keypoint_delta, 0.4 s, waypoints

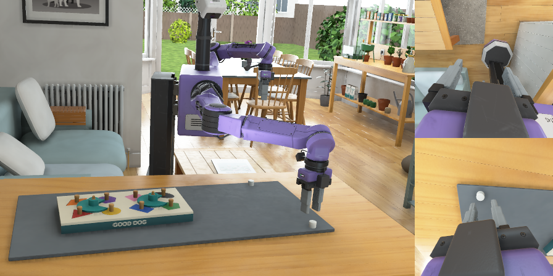R 339 584 1413, -1 100 0, -86 -1 -52, 34. L 286 429 2397, 0 100 0, 2 0 -100, 94. Base. Camera 658, 1 26 96, 100 -5 0

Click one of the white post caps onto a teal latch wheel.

R510514499501499502506500495 L500500500500500500500500500 B500500501
